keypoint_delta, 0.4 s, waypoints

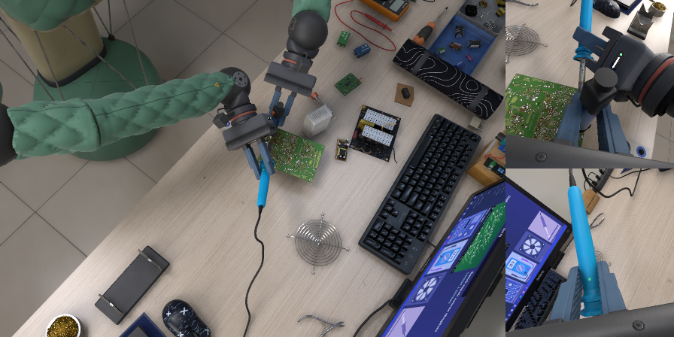R 91 914 386, 38 29 -88, -82 55 -18, 19. L 118 899 514, -29 57 -76, -94 -2 34, 18. Base. Camera 1036, 6 92 39, 100 -7 0

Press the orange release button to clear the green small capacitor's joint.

R500501501485509497515489504 L492497496523510497491507509 B500500500
